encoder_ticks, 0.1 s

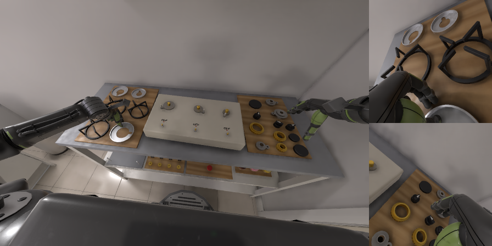R joints 31 98 -27 127 76 -59 40, 397 -373 190, 0 1 -100, 100 0 0, 96, tips 15 -12 123, 21 106 124, 4 106 125, -13 107 122, -28 104 102. L joints 46 74 -61 114 42 -71 76, 446 383 24, -7 -4 -100, -87 -49 9, 17, tips 15 -31 125, 24 -63 126, 6 -63 125, -10 -40 66, -21 -39 60. Torso joints 435. Base. Camera 95 7 546, 59 6 -80, 10 -99 0
2404,3166,1745,3498,2916,1374,2501,96,15,-12,123,21,106,124,4,106,125,-13,107,122,-28,104,102,2566,2885,1351,3344,2527,1237,2909,17,15,-31,125,24,-63,126,6,-63,125,-10,-40,66,-21,-39,60,435,0,0,2048

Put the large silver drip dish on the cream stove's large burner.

2404,3164,1746,3498,2915,1371,2501,96,15,-12,123,21,106,124,4,106,125,-13,107,122,-28,104,102,2564,2885,1350,3341,2526,1241,2910,6,15,-37,125,24,-57,126,6,-58,125,-10,-41,66,-21,-39,59,435,0,0,2048
